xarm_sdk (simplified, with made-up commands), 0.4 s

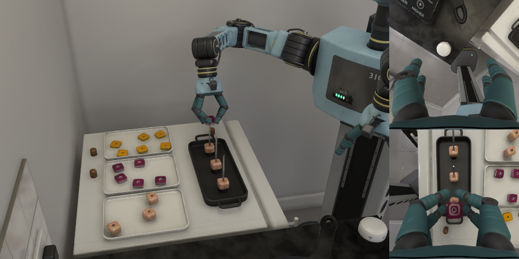R 373 -333 153, 23 34 -91, 82 -57 0, 6, tips 19 -14 128, 19 9 127, -19 22 130, -19 -22 130. L 398 164 284, 0 0 -100, 0 -100 0, 112, tips 19 66 131, 19 -66 131, -19 -66 131, -19 66 131. Base. Camera 1164 384 837, -59 -59 -56, -70 71 -1
right.set_servo_cartesian([372.7, -332.9, 153.2, -180.0, -24.0, 55.4])
right.set_gripper_position(49)
right.move_thumb(18.6, -13.6, 128.2)
right.move_index(18.6, 9.0, 126.8)
right.move_middle(-18.6, 21.6, 130.3)
right.move_ring(-18.6, -22.1, 130.3)
left.set_servo_cartesian([398.1, 164.1, 283.8, -179.9, 0.1, 0.0])
left.set_gripper_position(850)
left.move_thumb(18.6, 66.1, 131.0)
left.move_index(18.6, -66.1, 131.1)
left.move_middle(-18.6, -66.1, 131.1)
left.move_ring(-18.6, 66.1, 131.0)
base.move(0.0, 0.0, 0.0)

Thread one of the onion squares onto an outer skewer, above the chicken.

right.set_servo_cartesian([372.6, -333.1, 146.4, -179.7, -24.0, 55.1])
right.set_gripper_position(48)
right.move_thumb(18.6, -14.1, 128.0)
right.move_index(18.6, 8.9, 126.5)
right.move_middle(-18.6, 7.7, 126.0)
right.move_ring(-18.6, -7.9, 126.1)
left.set_servo_cartesian([398.5, 163.7, 283.7, -179.9, 0.1, 0.0])
base.move(0.1, 0.0, 0.0)
